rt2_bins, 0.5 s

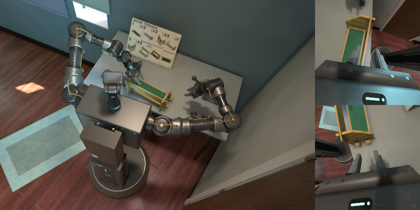R 455 -347 219, 10 52 -85, 98 -18 0, 36. L 409 -21 244, -12 -63 -77, -98 18 0, 40. Base. Camera -431 -278 1569, 47 6 -88, 32 -94 10

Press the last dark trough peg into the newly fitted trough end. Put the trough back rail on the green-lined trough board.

0 128 128 128 128 128 128 170 128 131 131 128 128 128 162 128 128 128
